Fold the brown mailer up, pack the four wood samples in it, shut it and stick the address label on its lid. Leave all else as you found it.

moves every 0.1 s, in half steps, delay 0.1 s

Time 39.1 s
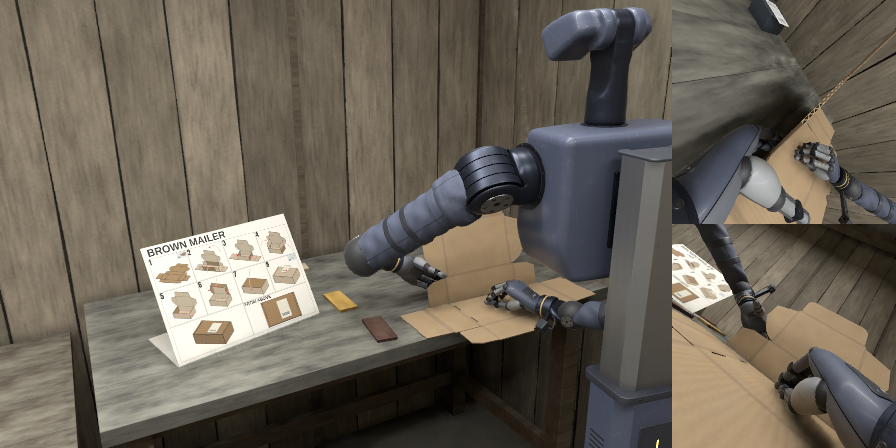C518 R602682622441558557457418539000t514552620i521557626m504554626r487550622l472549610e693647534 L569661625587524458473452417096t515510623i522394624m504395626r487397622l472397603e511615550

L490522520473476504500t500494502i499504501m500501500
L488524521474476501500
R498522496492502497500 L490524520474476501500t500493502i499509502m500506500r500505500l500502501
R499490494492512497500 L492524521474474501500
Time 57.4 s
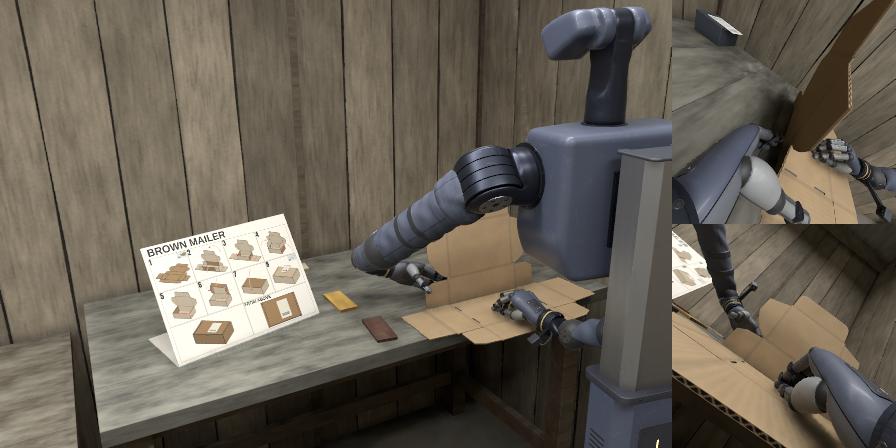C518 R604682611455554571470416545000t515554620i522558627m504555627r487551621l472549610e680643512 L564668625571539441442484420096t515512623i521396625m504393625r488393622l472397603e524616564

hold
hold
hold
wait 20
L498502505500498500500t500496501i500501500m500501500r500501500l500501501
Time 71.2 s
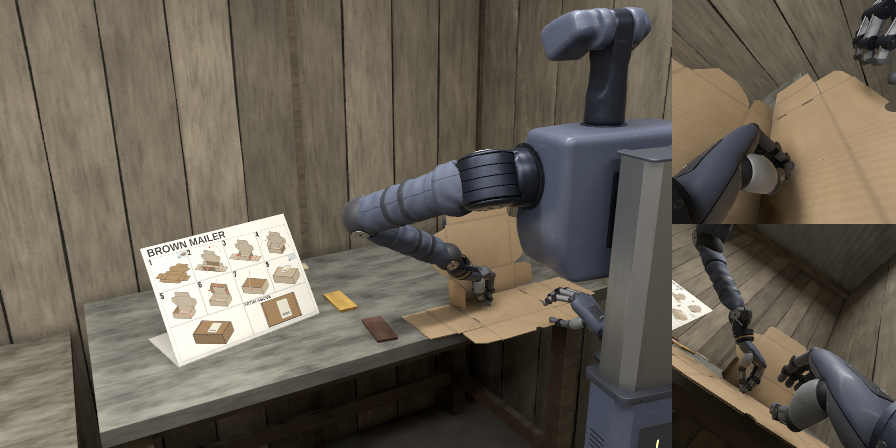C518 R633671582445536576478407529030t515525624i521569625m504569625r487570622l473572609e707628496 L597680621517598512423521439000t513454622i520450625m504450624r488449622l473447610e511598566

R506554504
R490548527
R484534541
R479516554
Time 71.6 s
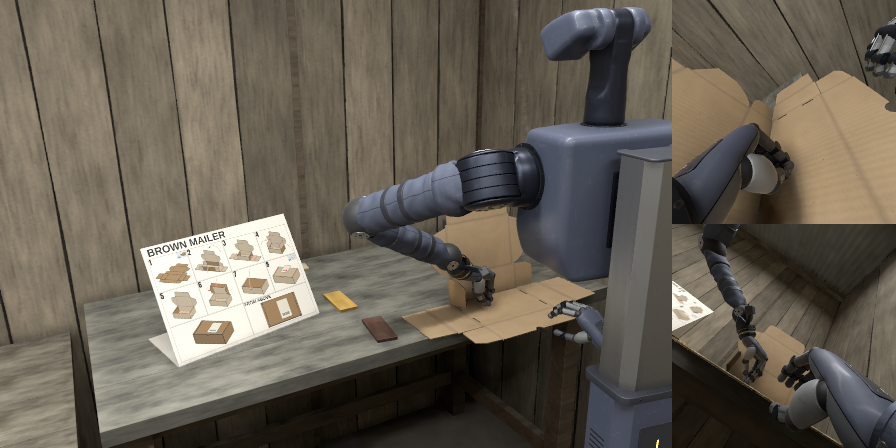C518 R632680586445534576480406527030t515524624i521569625m504569625r487570622l473572609e703634502 L597680621517598512423521439000t513454622i520449625m504450624r488449622l473447610e511598566

R480494551497500499500
R488468530496500497500
R496452515494500496500
R494448516494500496500
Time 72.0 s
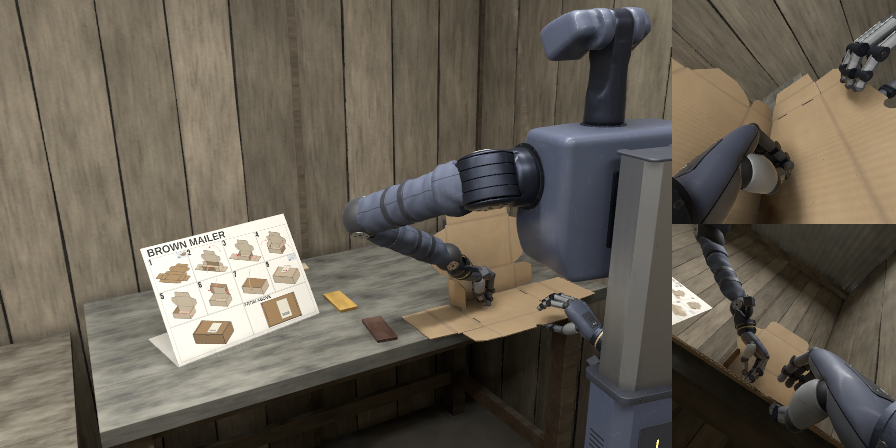C518 R629675593445537575478407530034t515520625i521569625m504569625r487570622l473572609e704635503 L597680621517598512423521439000t513454622i520449625m504450624r488449622l473447610e511598566

R490450525494500496500
R487454535494500496500t501509499
R484462541496500495500t501511499
R478472548496500497500t502513498
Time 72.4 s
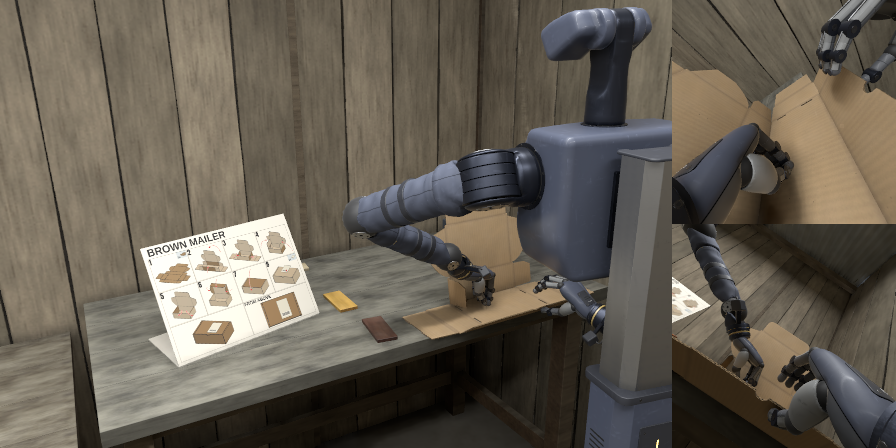C518 R626665599447542573475409534036t514518625i521569625m504569625r487570622l473572609e705634502 L597680621517598513423521439000t513453622i520449625m504450624r488449622l473447610e511598566

R476482553494500496500t502513498
R476492558490500493500
R476502558490500493500t502510499
R475514556488500493500
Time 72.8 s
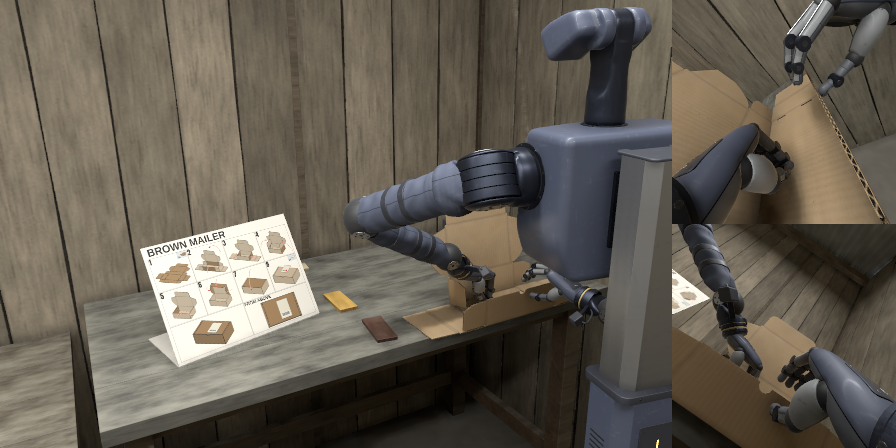C518 R622663609449549570471413539030t515524624i521569625m504569625r487570622l473572609e702638509 L597680621517598513423521439000t513453622i520449625m504450624r488449622l473447610e511598566

R476524553487500491500
R479532550487502491500
R485532538490502493500t500503499
R492520521t500499500
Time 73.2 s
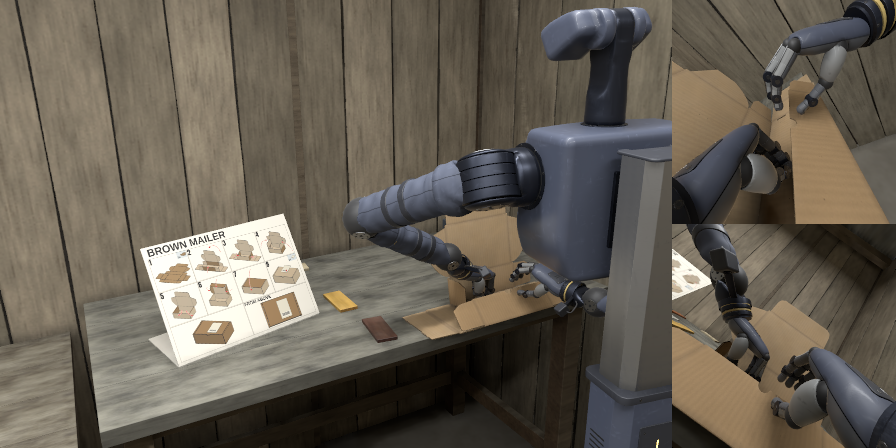C518 R618668618452558566466418547022t516532623i521569625m504569625r487570622l473572609e697642515 L597680622517598513423521439000t513453622i520449626m504449624r488449622l473447610e511598566

Rt500496501
Rt500494501
Rt499493502
Rt499491502
Rt499490502
R501508506500498500500t499489502
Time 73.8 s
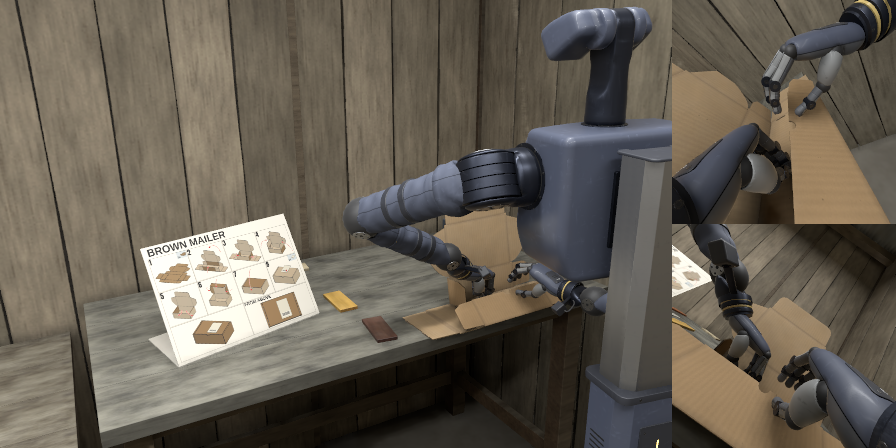C518 R617667618452558566466418547023t516531623i521569625m504569625r487570622l473572609e697642516 L597680622517598513424522439000t513453622i520449626m504450624r488449622l473447610e511598566

R508496498504494505500t499488502
R516488488508494507500t498488502
R520488477510496507500t498490502
R520490471510498507500
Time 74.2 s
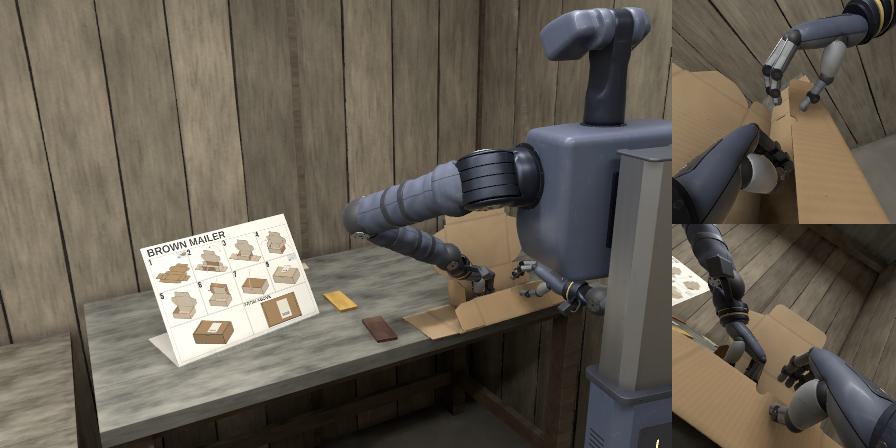C518 R620664615448552567468415541034t515521625i521569625m504569625r487570622l473572609e703640515 L597680622517598513424522439000t513453622i520449626m504450624r488449622l473447610e511598566

R518494467508500507500t499497501
R516500468508500507500
R515506471507500506500t500502500
R516506473506500504500t501504499
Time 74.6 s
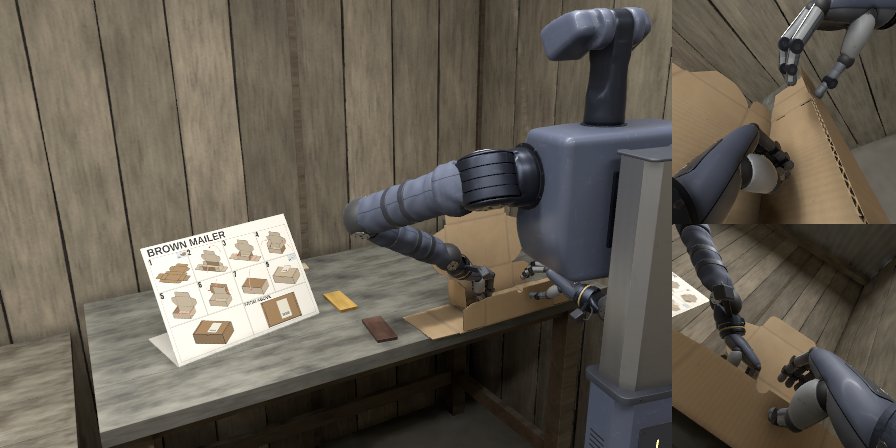C518 R624662607445545570472411536036t514518626i521569625m504569625r487570622l473572609e706637509 L597680622517598513424522439000t513453622i520449626m504450624r488449622l473447610e511598566

R514502474504500503500t501504499
R514498474t501504499
R515496475501500502500t500503499
R511494482
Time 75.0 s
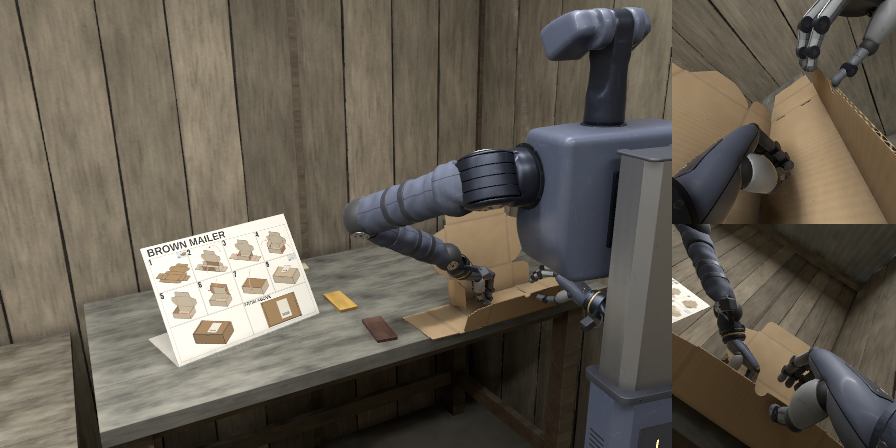C518 R627662601445543571474410534031t515523624i521569625m504569625r487570622l473572609e709633505 L597680622517598513423522439000t513453622i520449626m504450624r488449622l473447610e511598566

R506498493t500501500
hold
R500502504500500500500
hold
hold
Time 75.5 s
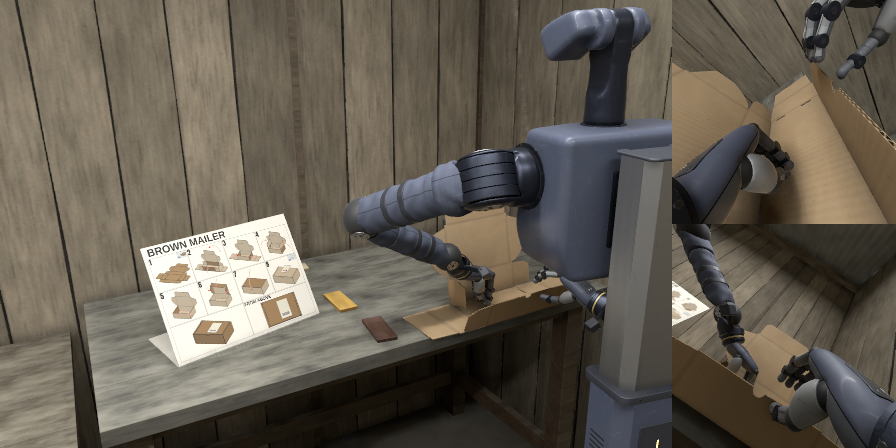C518 R628661599444542572474409533030t515524624i521569625m504569625r487570622l473572609e709632504 L597680622517598513423522439000t513453622i520449626m504450624r488449622l473447610e511598566

hold
R500504504
R501504506
hold
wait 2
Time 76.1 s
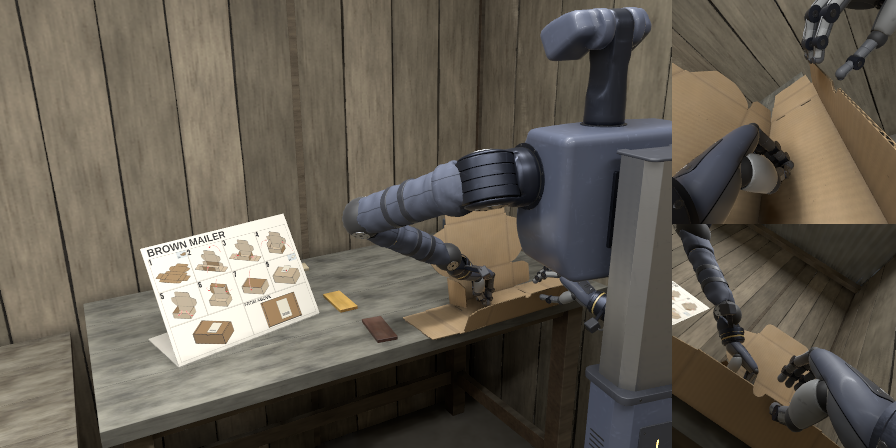C518 R628661600444542572474409533030t515524624i521569625m504569625r487570622l473572609e709633504 L597680622517598513423522439000t513453622i520449626m504450624r488449622l473447610e511598566

R520498473496500497500t500492500i500508500m500508500r500508500l500508500
R540496448490500493500t500485500i500515500m500515500r500515500l500513500
R548502460482500486500r500512500
R546510490474502481500r500507500l500505500
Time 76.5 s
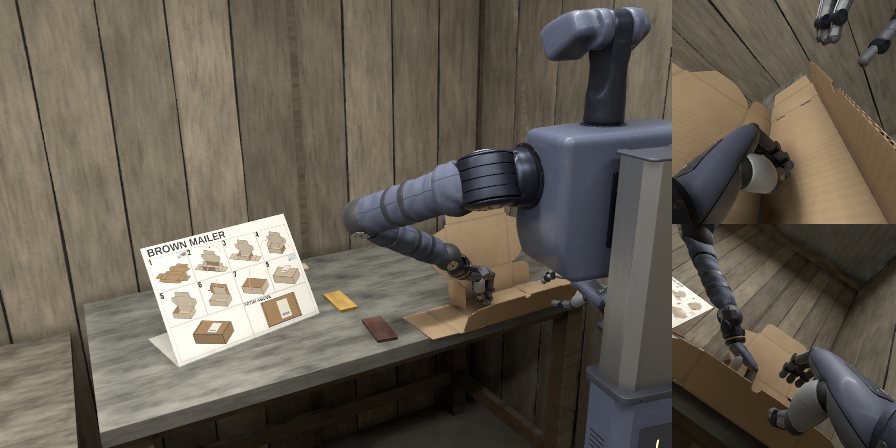C518 R635661592447551568469414540056t515512625i522582625m504582625r487583622l473583609e716624497 L597680622517598513423522439000t513453622i520449626m504449624r488449622l473447610e511598566

R544514504470502479500l500502500
R545514506469502477500l500502500
R546514505469502477500l500502500
R546516503470502479500
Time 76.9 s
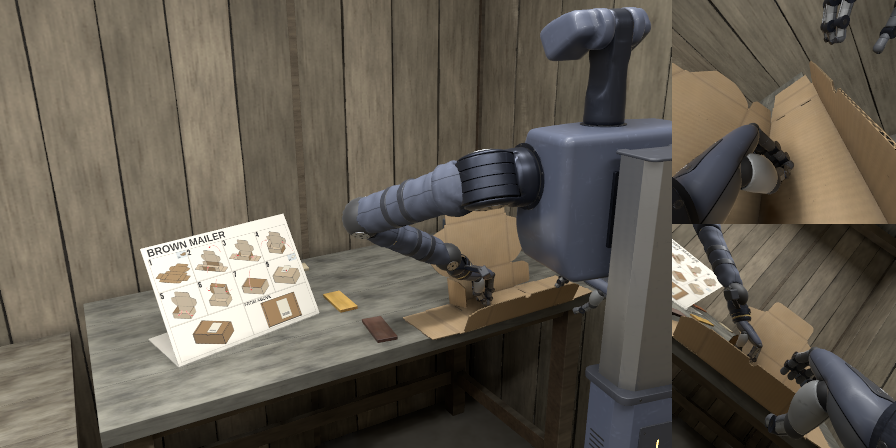C518 R646665591459573554456432558060t515509624i522584625m504584625r487585622l473587609e723617495 L597680622517598513423522439000t513453622i520449626m504450624r488449622l473447610e511598566

R543516506470504483500
R538514511470508488500
R531512514472512497500
R524510518475514507500
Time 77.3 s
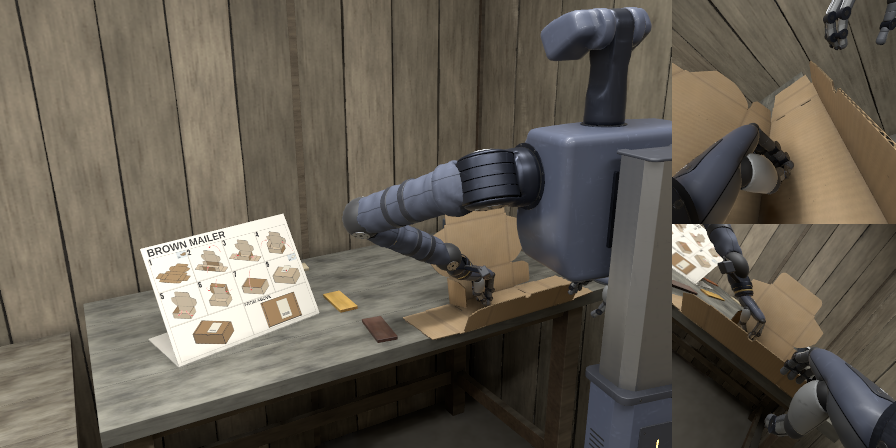C518 R654668592468587538455451574060t515509624i521584625m504584625r487585622l473587609e727614496 L597680622517598513423522439000t513453622i520449626m504450624r488449622l473447610e511598566

R519510522474516515500
R518510525473520517500
R518510525475520518500
R518510525475520518500
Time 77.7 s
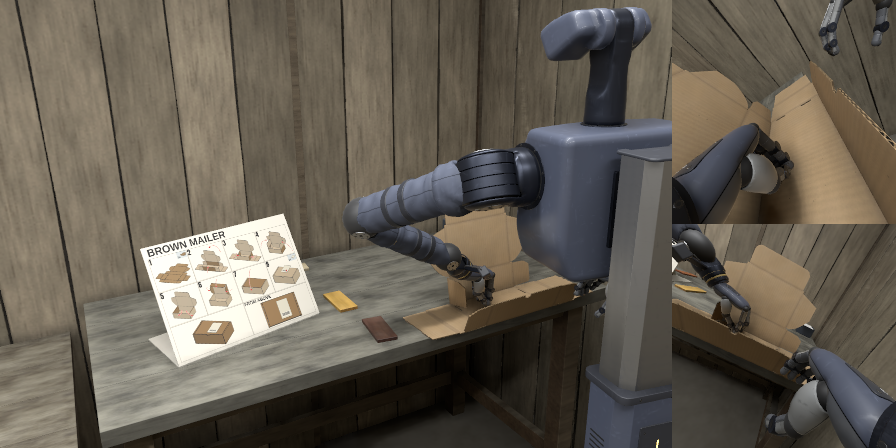C518 R658670596461588525471462588060t515509624i521584625m504584625r487585622l473587609e727617499 L597680622517598513423522439000t513453622i520449626m504450624r488449622l473447610e511598566

R518510525474520519500
R518512525474522519500
R517512523475520518500
R517510523475520518500
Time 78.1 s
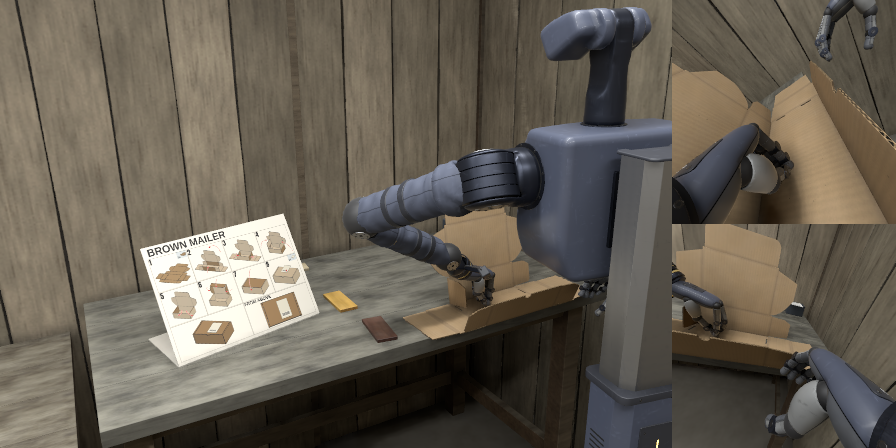C518 R662673600451586515490478597060t515509624i521584625m504584625r487585622l473587609e726620502 L597680622517598513423522439000t513453622i520449626m504450624r488449622l473447610e511598566

R518510525475520518500
R515512524475520518500
R498518525479516516500
R484522527484512512500
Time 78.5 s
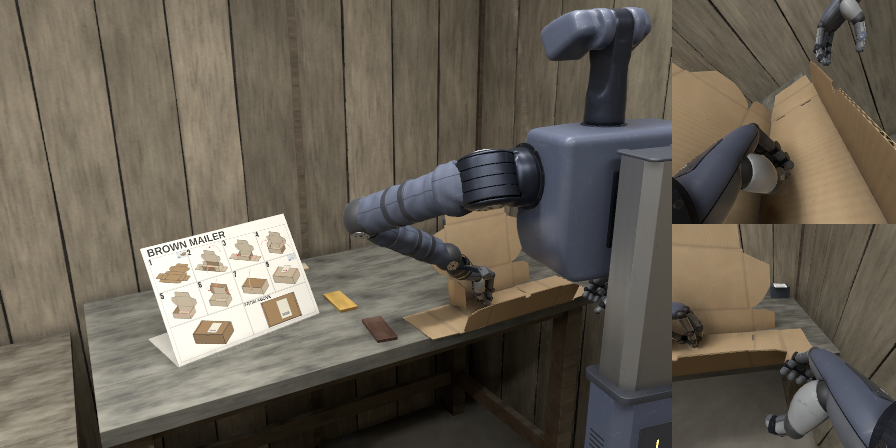C518 R664675605441580507507496600060t515509624i521584625m504584625r487585622l473587609e723625505 L597680622517598513423522439000t513453622i520449626m504450624r488449622l473447610e511598566

R480514533490506507500
R482504537496500502500t500501500i499499500r500499500l500499500
R485498538500492500500t500506500i499497500m500499500
R486494540501486502500t500501500i500499500m499500500
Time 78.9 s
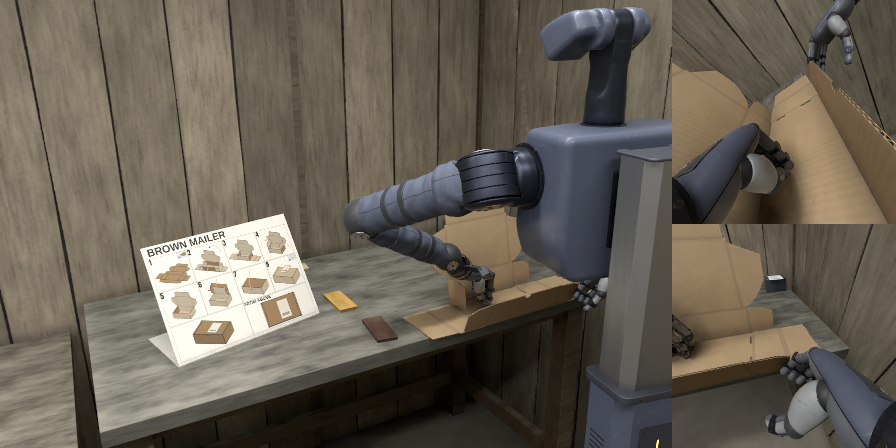C518 R659676612438579504507500600058t515511624i521583625m504584625r487584622l473586609e721631513 L597680622517598513423522439000t513453622i520449626m504450624r488449622l473447610e511598566

R486492540500482504500m500499500
R486494535500480504500
R491496524499486503500
hold
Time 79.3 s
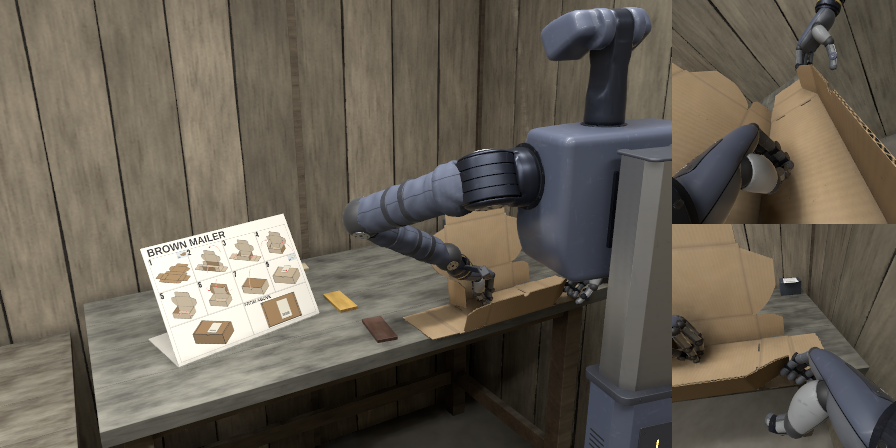C518 R657675618436577496494500600057t515511624i521582625m504583625r487584622l473586609e728630526 L597680622517598513423522439000t513453622i520449626m504450624r488449622l473447610e511598566

R499500503500500500500i500502501
hold
R497502504t500497500i500505500m500503500r500503500l500501500
R486498513500492504500i501506500
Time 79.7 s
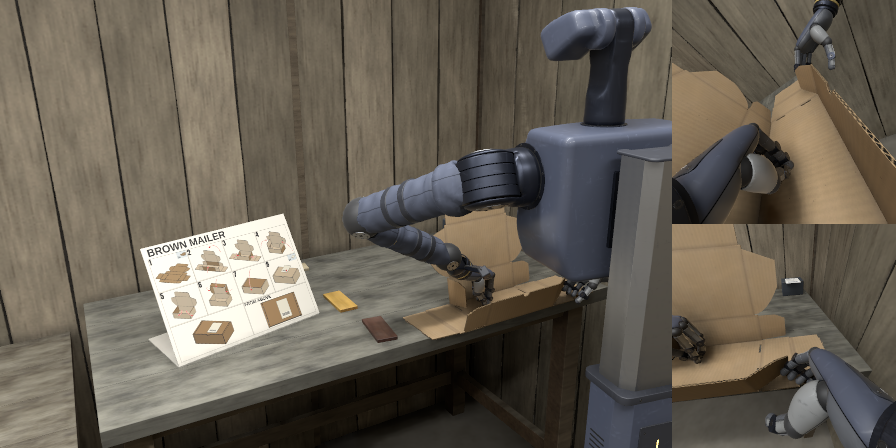C518 R656674618436577496494500600059t515510624i521583626m504584625r487585622l473586609e728630526 L597680622517598513423522439000t513453622i520449626m504450624r488449622l473447610e511598566

R474494521500482509500t500496500i501507499m500504500r500504500l500504500
R471492518499482512500i501506499
R468492508495486513500
R464490499496488515500
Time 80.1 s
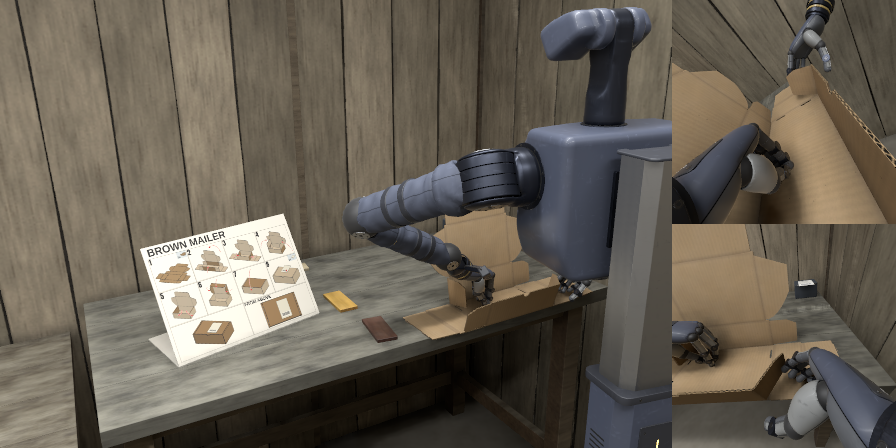C518 R650672620431571487482501598068t515506624i521590625m504588625r487588622l472590609e731629537 L597680622517598513423522439000t513453622i520449626m504450624r488449622l473447610e511598566

R464492495498488514500t500501500i500500501r500498500l500498500
R464496490497492512500t501506500i500495501m500499500
R466498489497496508500t501511500i500492501m500497500r500495500l500495500
R475500494t501517499i500489500m500495500
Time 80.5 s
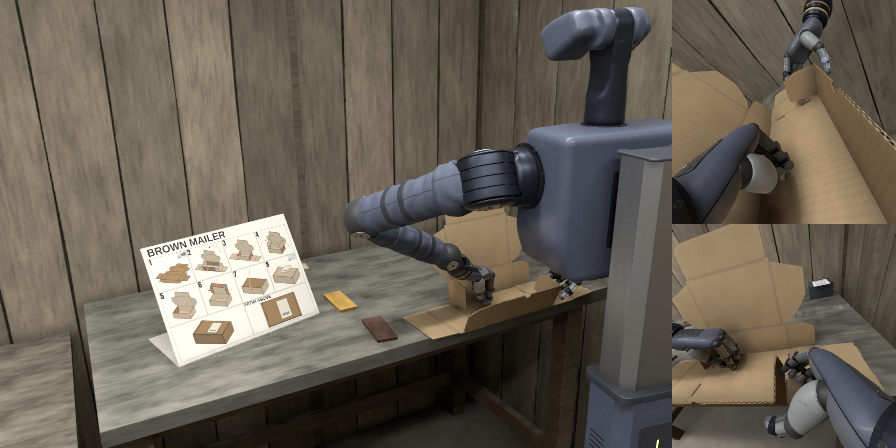C518 R642670617426565481476500597060t515512624i521587626m504587625r487586622l473587609e730630539 L597680622517598513423522439000t513453622i520449626m504450624r488449622l473447610e511598566

R487502500499500503500t501521497i500487499m500492499r500495500l500496500
R489502501t501519496i500487498m500492499r500494500l500496500
R489502501t501517496i500486498m500490499r500491500l500492500
R490504502t500512497i500488498m500491499r500491500l500491500
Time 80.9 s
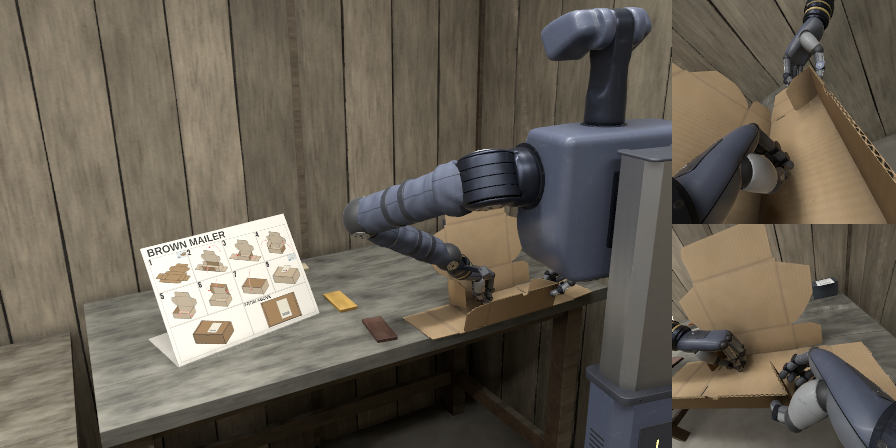C518 R639670617425564481476500597028t516531622i521573624m504576624r487578622l473580609e728631538 L597680622517598513423522439000t513453622i520449626m504450624r488449622l473447610e511598566

R488504503t500506499m500493500r500492500l500492500
R488504503499500503500t500499501i500497500r500493499l500494500
R488502503t501500501i500497500m500497500l500495500
R489500501t502509498i500495499m500496499
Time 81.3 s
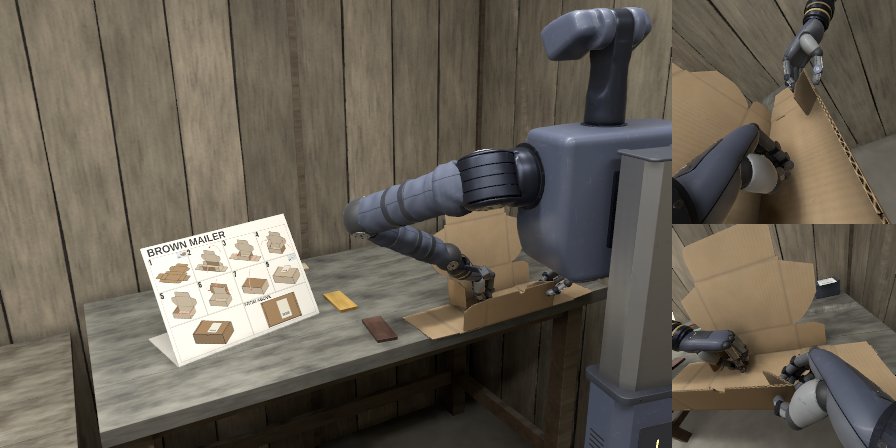C518 R637671617424563481476500597020t515533622i521567624m504569624r487568621l473570609e727633539 L597680622517598513423522439000t513453622i520449626m504450624r488449622l473447610e511598566

R488500499t502512497r500499500
R488500497499500503500t503513497i500493499m500496500r500497500l500497500
R488496497t503508498i500493499m500496500r500496500l500497500
R489496494
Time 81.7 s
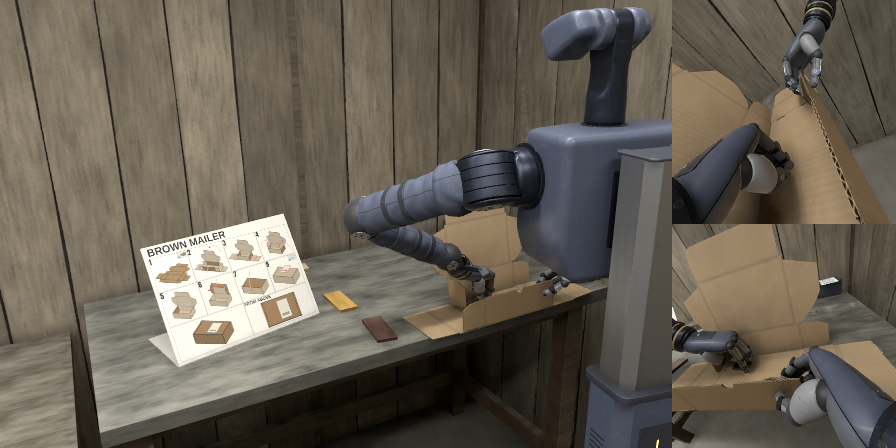C518 R635670615424562481476500597006t515542620i521561623m504564624r487565621l473567609e726633538 L597680622517598513423521439000t513453622i520449626m504450624r488449622l473447610e511598566

R488494493t502507498i500493499m500496500r500496500l500496500
R487494491i500493498r500496500l500496500
R487494491t503508498i500492498m500496500
R488496493t505509497i500491497m500495499l500497500
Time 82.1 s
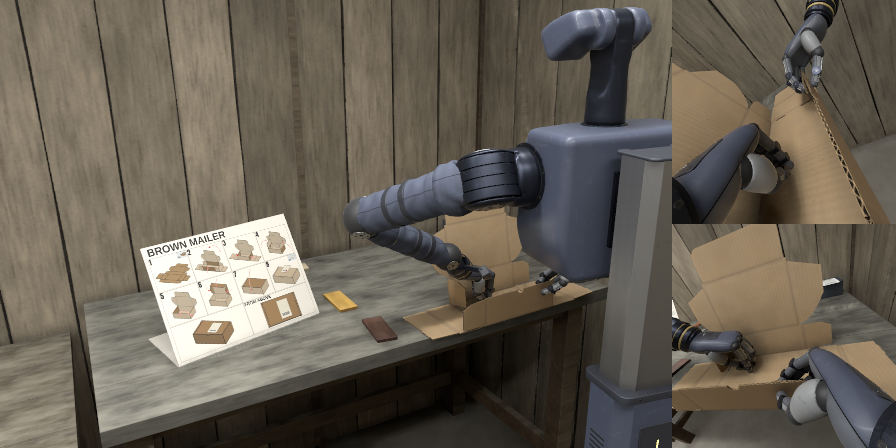C518 R634669613424562481476500597004t513542621i521560624m504562624r487562622l472563609e725634536 L597680622517598513423521439000t513453622i520449625m504450624r488449622l473447610e511598566

Rt506510497r501497499
R489498501l500498500
Rt507511496m500496498
Ri499491498m500495498
Rl500498500
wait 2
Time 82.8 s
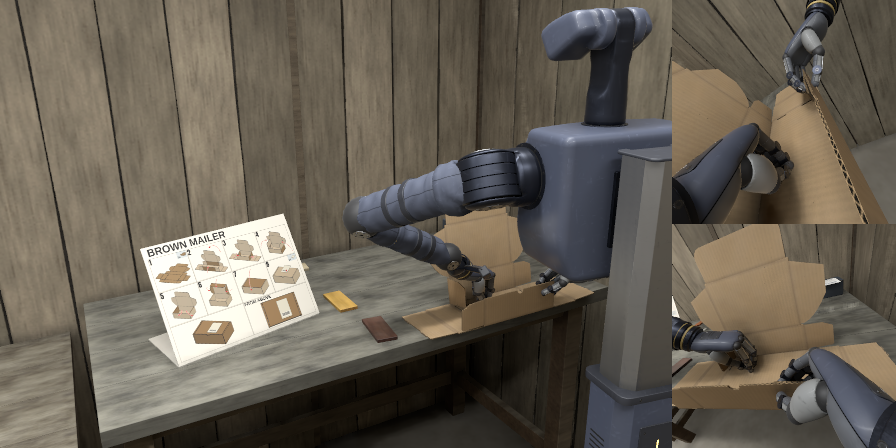C518 R634669613424562481476500597004t513541621i520559625m504560624r488561621l472561610e725634536 L597680621517598513423521439000t513453622i520449625m504450624r488449622l473447610e511598566

L498514501
Rt508512496l501498499 L498504501
L500494500
R496498500 L499484498
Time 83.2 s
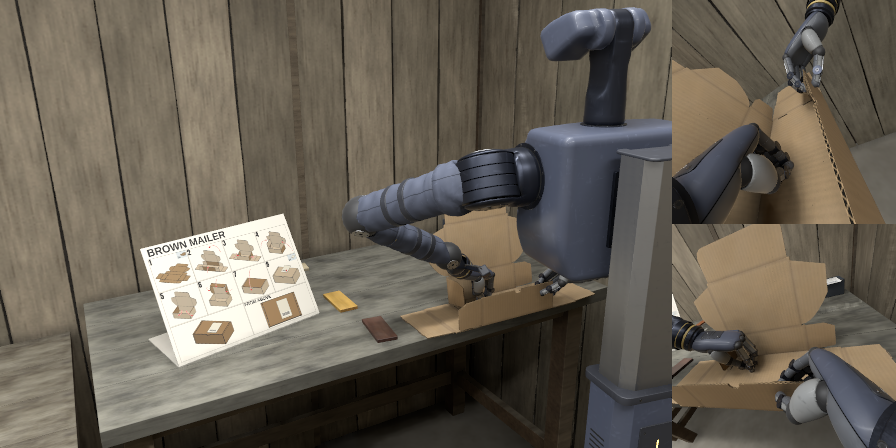C518 R632669613424562481476500597004t515541622i520560625m504559624r488560621l473559609e724634536 L597679621516598512423520439000t513453622i520449625m504449625r488449622l473447610e511597566

R492498493500498500500t505506499i500493498 L493484490
R486500484500496500500t505508498 L484494481500498500500
R483502482500496500500t505511496i500492497m500495498 L480500476500496500500
R483502482t504510497i500494498m500496499 L481502478500496500500
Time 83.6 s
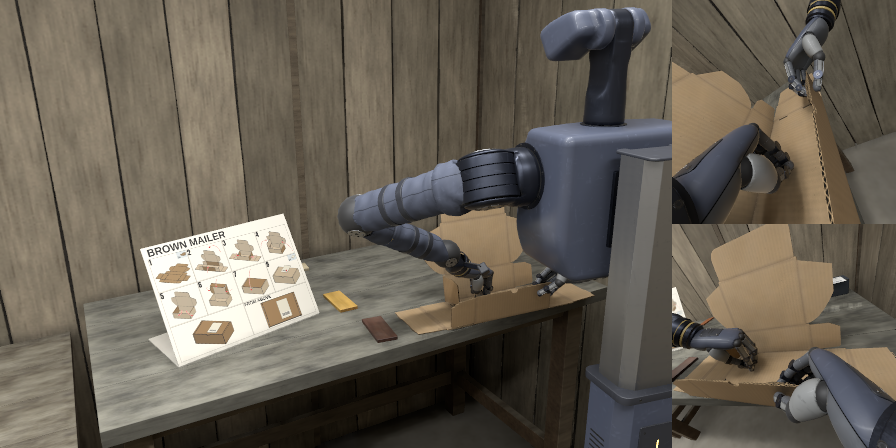C518 R630669610424562479473500596004t516540623i521559625m504559624r488559621l473559609e723635535 L594677618516598512424520438000t513453622i520449625m504449625r488449622l473447610e507597562

R489500490t504508497i500495498m500497499l500501500 L489512485
Rt504509497i500494498m501496499 L497520495
L502526499t504490497i500509497m500505498
R502500499500498500500 L501526502t502500500i501503499m500502500
